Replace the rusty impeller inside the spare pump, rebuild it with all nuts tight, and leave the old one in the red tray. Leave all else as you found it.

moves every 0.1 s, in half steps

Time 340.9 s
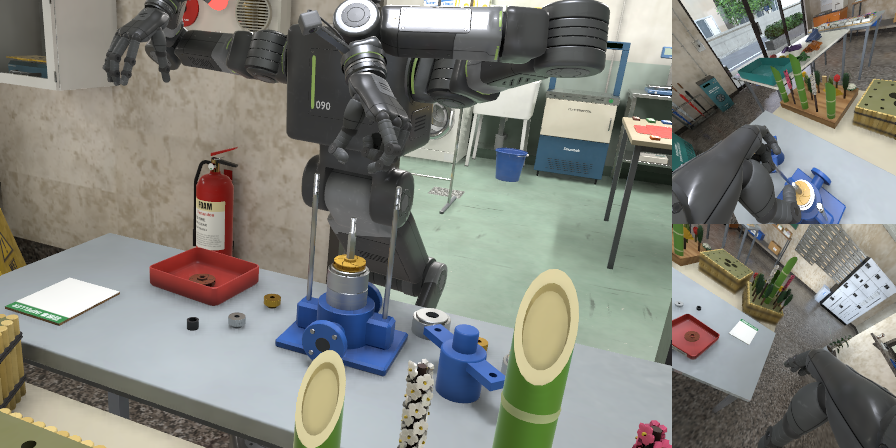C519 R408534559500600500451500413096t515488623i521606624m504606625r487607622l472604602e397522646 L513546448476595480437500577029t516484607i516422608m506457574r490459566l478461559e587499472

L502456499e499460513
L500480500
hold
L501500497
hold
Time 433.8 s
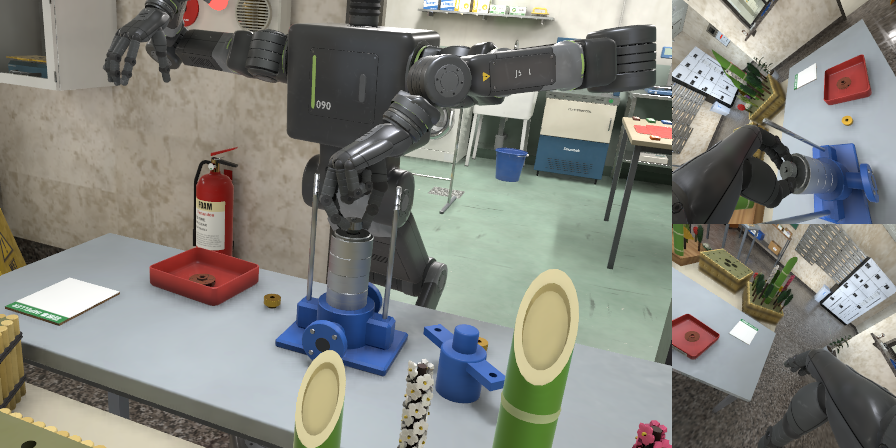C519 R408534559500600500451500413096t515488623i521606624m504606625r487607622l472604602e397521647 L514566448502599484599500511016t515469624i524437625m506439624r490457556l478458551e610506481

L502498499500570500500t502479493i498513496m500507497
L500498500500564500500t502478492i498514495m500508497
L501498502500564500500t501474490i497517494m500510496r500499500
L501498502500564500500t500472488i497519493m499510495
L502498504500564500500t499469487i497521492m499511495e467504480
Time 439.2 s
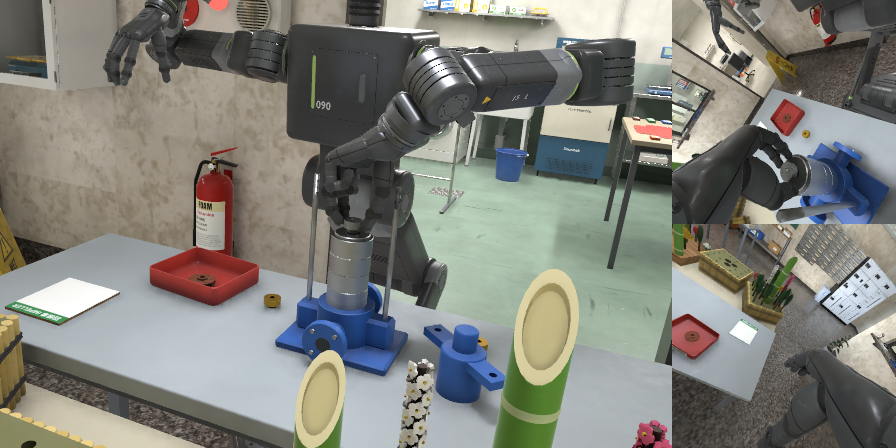C519 R408534559500600500451500413096t515488623i521606624m504606625r487607622l472604602e397521647 L514566449489599488574500432027t519474624i525430625m505433624r490460559l478460554e600511474

L502498499500500500500t495503500m501495501r499500506l500501503
Lm501499501r500500505l500500502
L502482499l500500502
L502462499r500500502l501500502
L500430500r500500502
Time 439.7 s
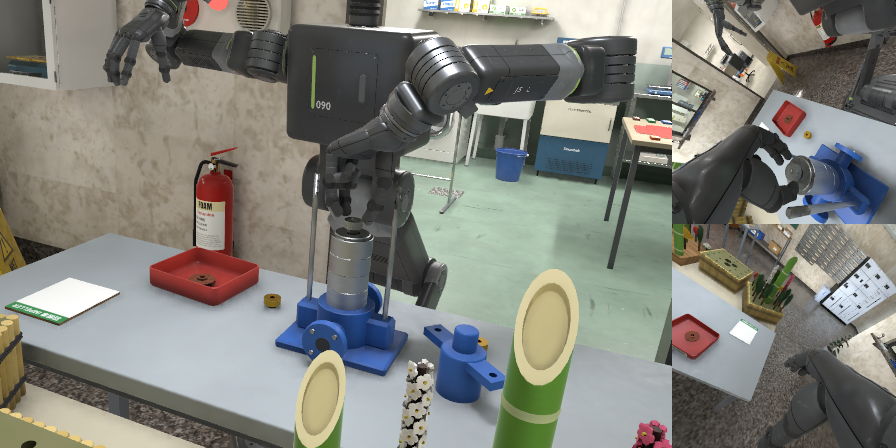C519 R408534559500600500451500413096t515488623i521606624m504606625r487607622l472604602e397521647 L515561449489599488574500432031t516476624i524431625m506431625r490460565l478460557e600510475

L500406500l501500502e499462507
L513396490502488499500
L533404476502474499500l500500501
L562436457504454498500l500501501
L584470443505436498500
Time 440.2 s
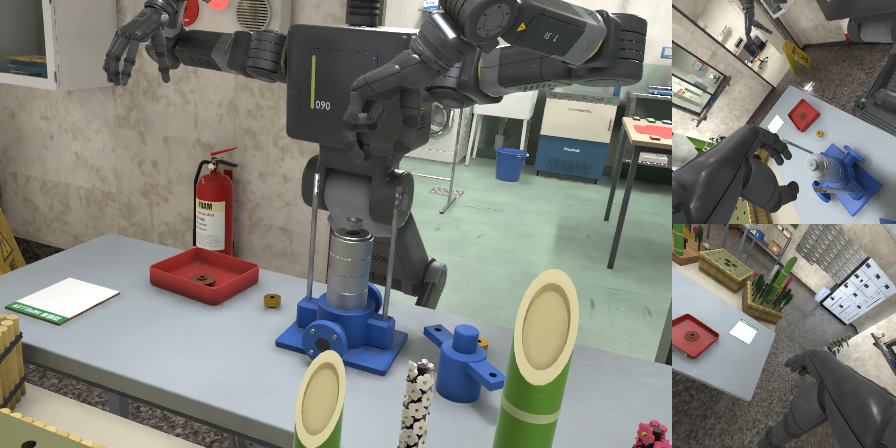C519 R408534559500600500451500413096t515488623i521606624m504606625r487607622l472604602e397521647 L522541443493599488586500449031t516476624i524431625m506431625r490460566l479461559e604504478

L598498435507424497500e567512543
L601510431507418497500
L596526436508412499500
L589546439508404499500
L571570449507400501500
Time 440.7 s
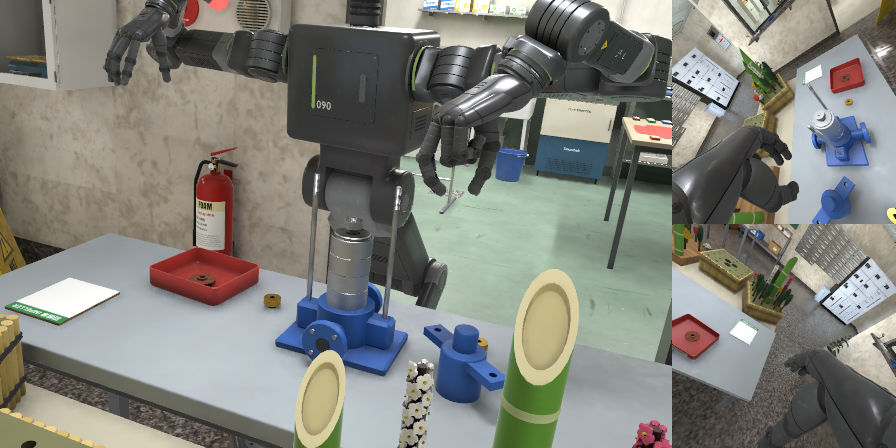C519 R408534559500600500451500413096t515488623i521606624m504606625r487607622l472604602e397521647 L544545429501600493599500513031t516476624i524431625m506431625r490460566l479461560e619509488

L557590460507398501500
L536606473506404504500
L520614485504412505500
L506616493503428503500
L499614498503444503500
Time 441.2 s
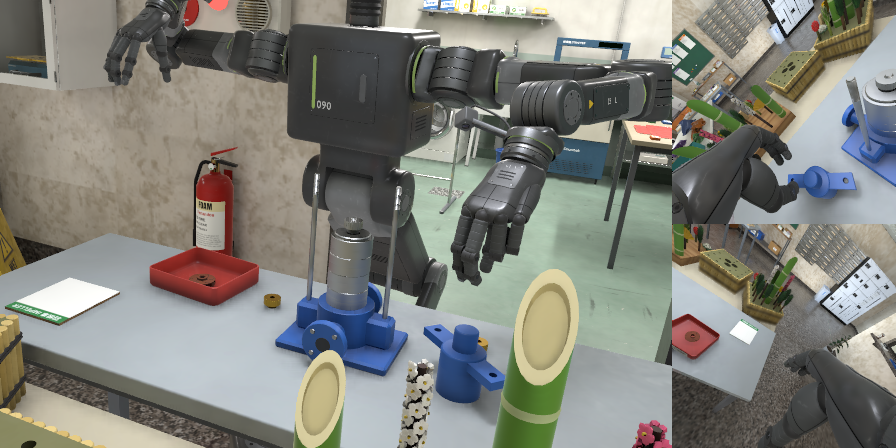C519 R408534559500600500451500413096t515488623i521606624m504606625r487607622l472604602e397521647 L553573423501600500558500581031t516476624i524431625m506431625r490460566l479461560e626517494

L496592500501466502500
L496566502
L498534501
L498514501
L499500498500500500500
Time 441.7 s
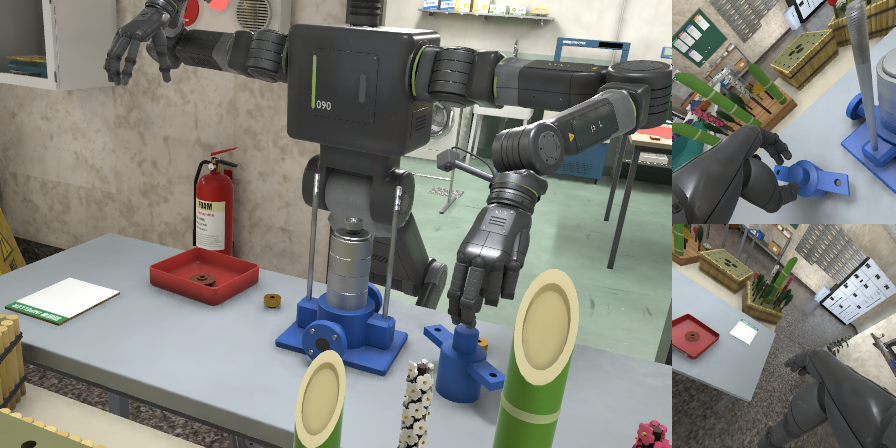C519 R408534559500600500451500413096t515488623i521606624m504606625r487607622l472604602e397521647 L553585423500600500550500587031t516476624i524431625m506431625r490460566l479461560e625519492

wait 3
L498500501
L497500499
hold
L497498499
hold
hold
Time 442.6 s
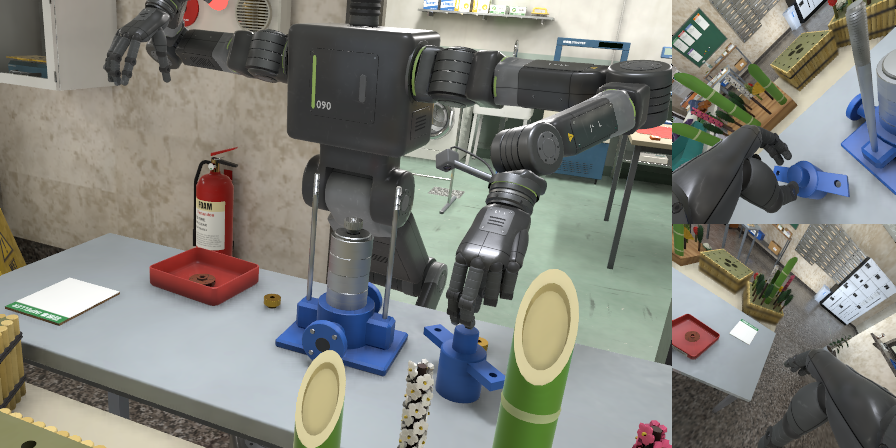C519 R408534559500600500451500413096t515488623i521606624m504606625r487607622l472604602e397521647 L553585423500600500550500587031t516476624i524431625m506431625r490460566l479461560e624519492

hold
L501514497t499505500i500495500m500495500
L503528497t499507500i500492500m500492500
L501540497
L500540500
L500534500
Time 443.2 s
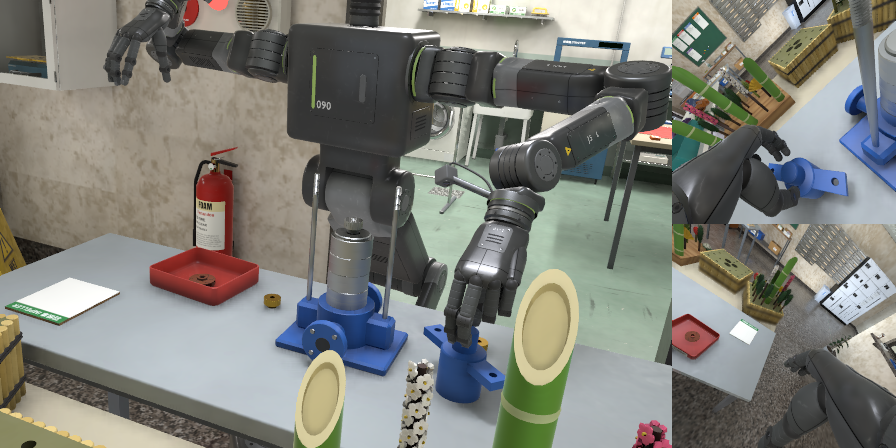C519 R408534559500600500451500413096t515488623i521606624m504606625r487607622l472604602e397521647 L553591422500600500549500587044t515483624i524423625m506423625r490460566l479461560e623520491

L500524500
L500512500
hold
hold
hold
Lt501494501i500506500m500506500
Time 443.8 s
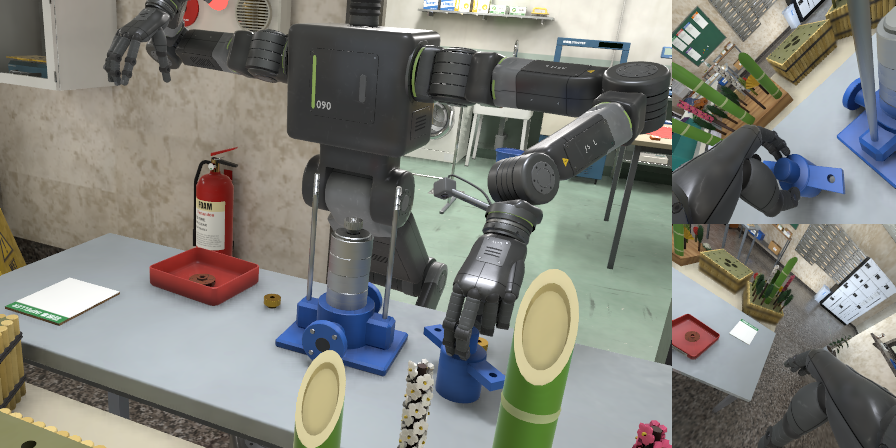C519 R408534559500600500451500413096t515488623i521606624m504606625r487607622l472604602e397521647 L553595423500600500550500587045t514483624i524423625m506423625r490460566l479461560e623520490

Lt501489501i500511500m500512500
Lt500488500i500512500m500512500
Lt500495500i500505500m500505500
Lt500491498i499504499m500503498r500500499l500500499
Lt502478493i498509497m500509496r500500497l501500498
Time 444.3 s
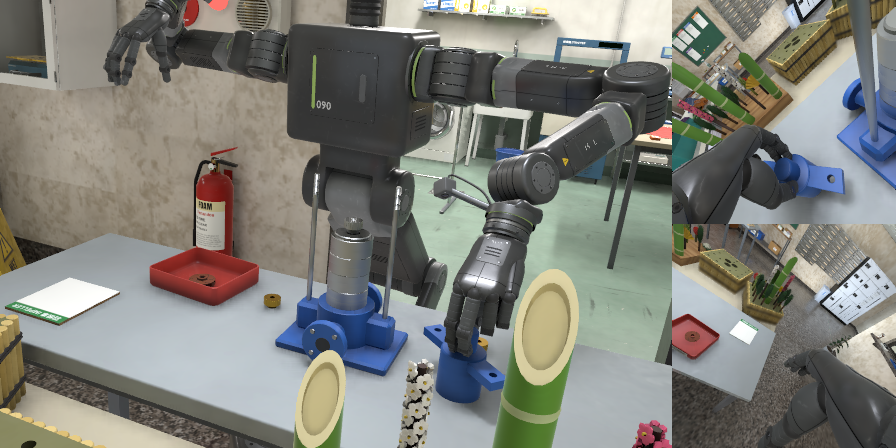C519 R408534559500600500451500413096t515488623i521606624m504606625r487607622l472604602e397521647 L553595423500600500549500587026t515474625i524433625m506433625r490460566l478461559e623520490

Lt504467487i497515495m499515493l501500497
Lt504467486i498516494r500500497
Lt504467486i498518494m499517493r500500497l501500497
Lr500500497
Lr500500497l500500498
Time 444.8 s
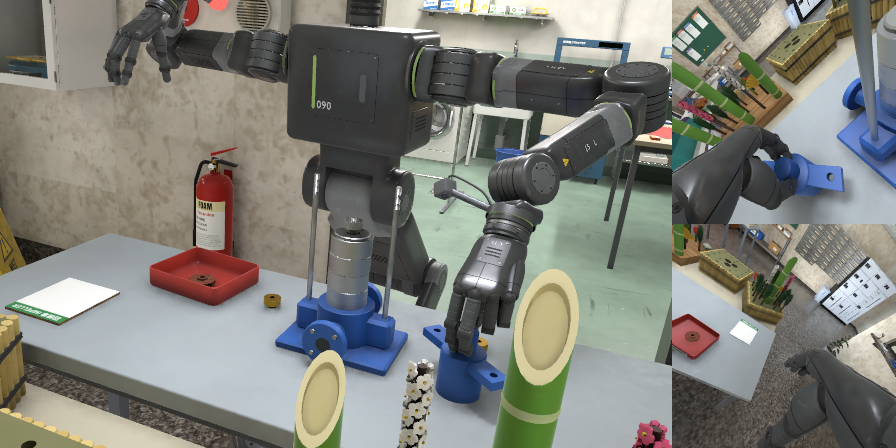C519 R408534559500600500451500413096t515488623i521606624m504606625r487607622l472604602e397521647 L553595423500600500549500587023t516472624i524433625m506434625r490460561l479461555e623520490

Lt503467486r500500497l500500498
L497488499
L497472499r500499498l500499498
L497442499
L497414499
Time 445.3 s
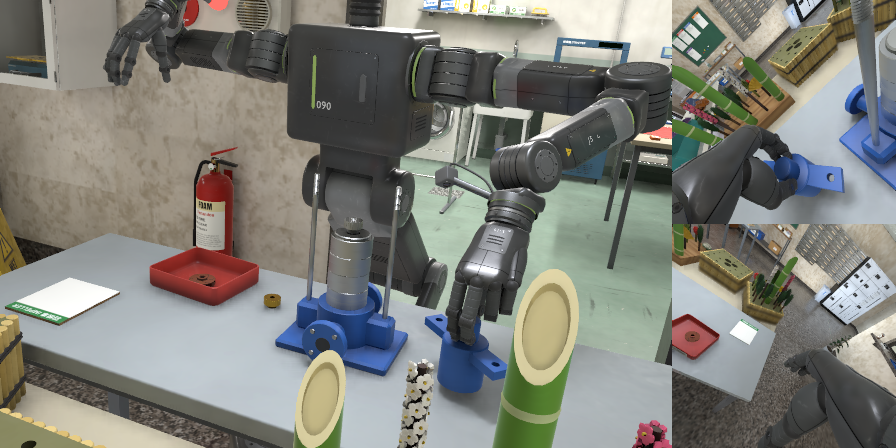C519 R408534558500600500451500413096t515488623i521606624m504606625r487607622l472604602e397521647 L553589422500600500549500587023t515472624i524433625m506434625r490460558l479460552e624520491

L498390501i497518494r499499499l500499499
L498382501
L498378501
L498382501r500499499l500499499
L500382500500496500500e495478498
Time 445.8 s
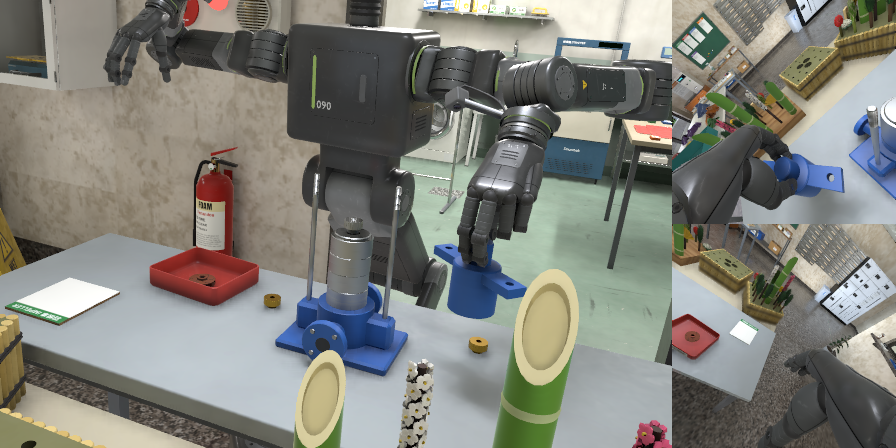C519 R408534558500600500451500413096t515488623i521606624m504606625r487607622l472604602e397521647 L553564422500600500549500587023t515472624i524433625m506434625r490459557l478459552e626517494

L497382499500488500500e488470492
L495382502500478500500r500498499e486466489
L490384507500468500500e477460482
L474390516500462500500
L452406530500458500500
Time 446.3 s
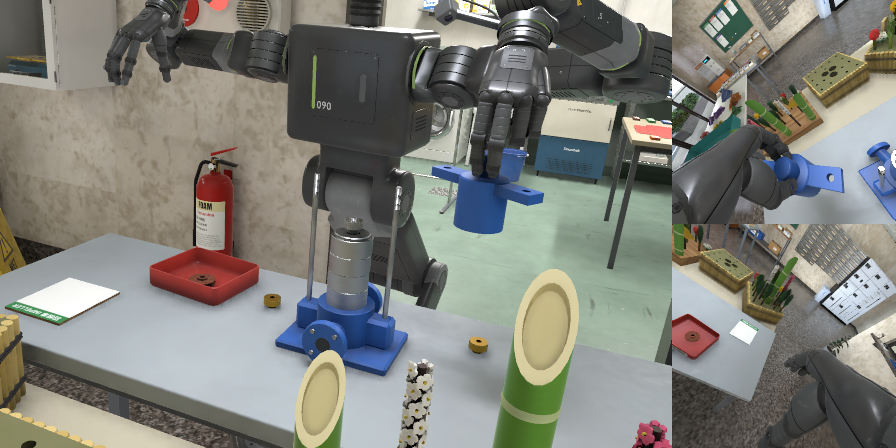C519 R408534558500600500451500413096t515488623i521606624m504606625r487607622l472604602e397521647 L550535424499600500528500596023t515472624i524433625m506434625r490457556l478458551e622509491

L428432545502458499500
L413458556499460498500
L407480561499462498500
L405492562500464500500e421442465
L405496562500466500500e412438469
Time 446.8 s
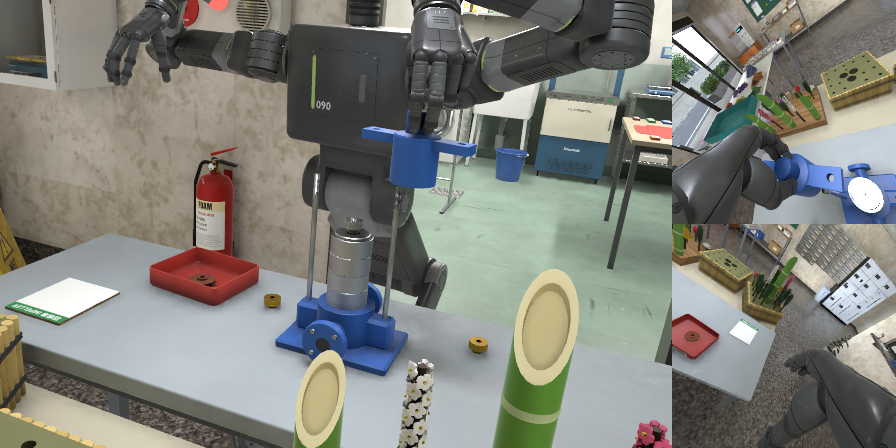C519 R408534558500600500451500413096t515488623i521606624m504606625r487607622l472604602e397521647 L532528437500600500498500600023t515472624i524433625m506434625r490457556l478458551e606496482

L405498562500466500500e402442471
L420516555502472499500e410462474
L443546539503480501500e436488478
L470562520501488502500e466508482
L490558507e485516487
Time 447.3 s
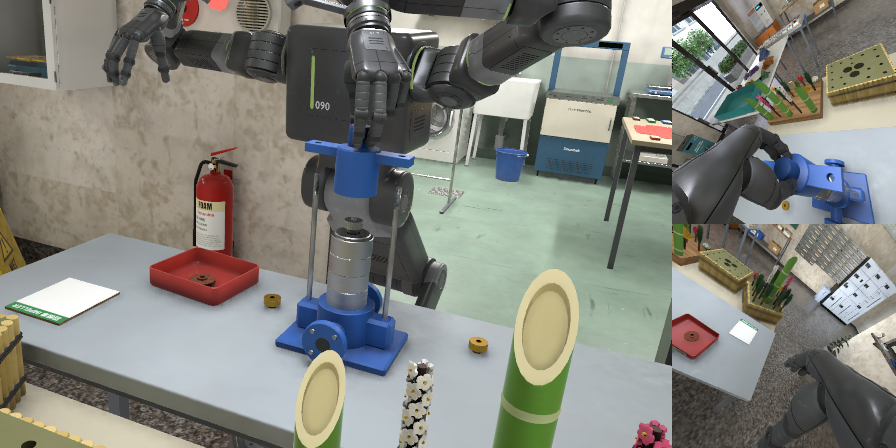C519 R408534559500600500451500413096t515488623i521606624m504606625r487607622l472604602e397522646 L514537448500600500477500597023t515472624i524433625m506434625r490457556l478458551e588489476

L501534502e497514493
L504512500e501508497
hold
hold
hold
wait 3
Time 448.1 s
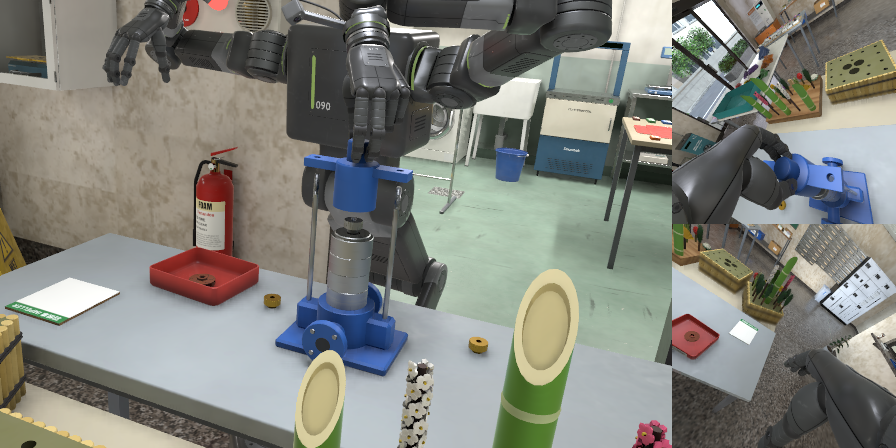C519 R408534558500600500451500413096t515488623i521606624m504606625r487607622l472604602e397521646 L514541448500600500477500597023t515472624i524433625m506434625r490457556l478458551e588491475

L503496501
hold
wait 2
L503502501
L502508504
L502512504500502500500
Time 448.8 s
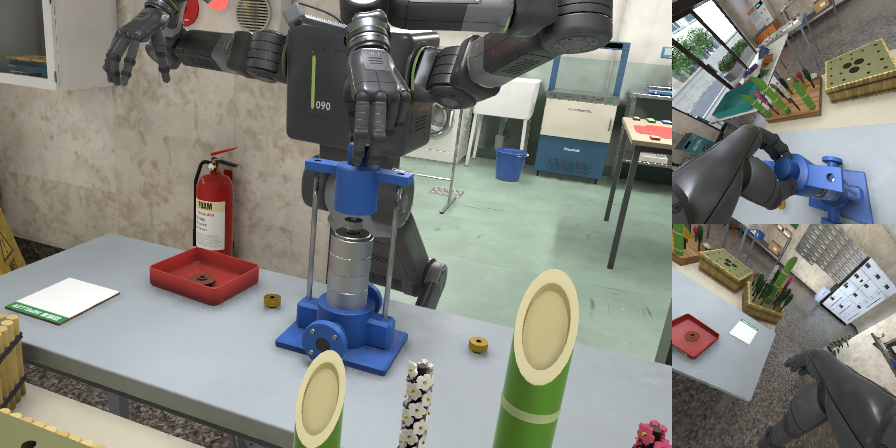C519 R408534559500600500451500413096t515488623i521606624m504606625r487607622l472604602e397521646 L515542449500600500477500597023t515472624i524433625m506434625r490457556l478458551e588491475

L501512502
L503510501
L503508501
hold
L500498500
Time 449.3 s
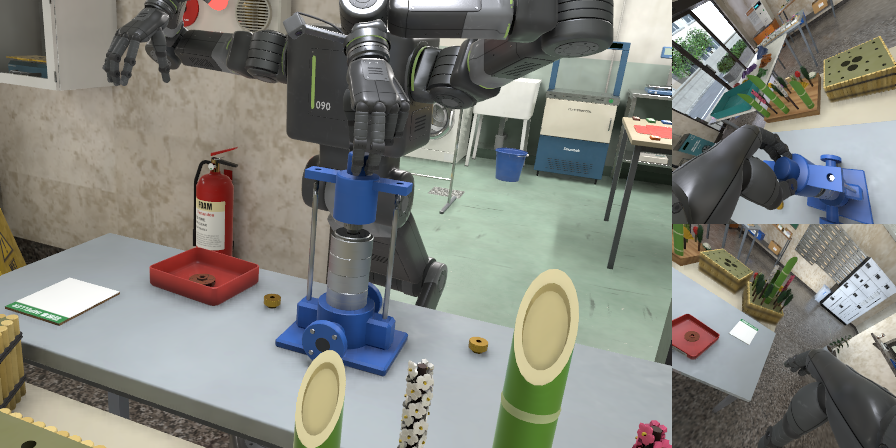C519 R408534558500600500451500413096t515488623i521606624m504606625r487607622l472604602e397521646 L515545449500600500478500598023t515472624i524433625m506434625r490457556l478458551e589493474

hold
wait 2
L502506499
L502516499
L502522499e497506497
L500520500e497500499
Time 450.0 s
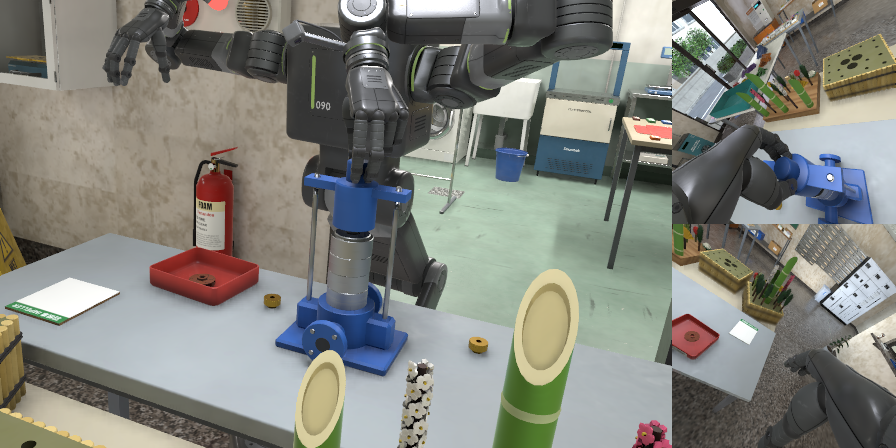C519 R408534558500600500451500413096t515488623i521606624m504606625r487607622l472604602e397521647 L515548449500600500478500598023t515472624i524433625m506434625r490457556l478458551e588494474

L501518502
L501512502
L503504501
hold
hold
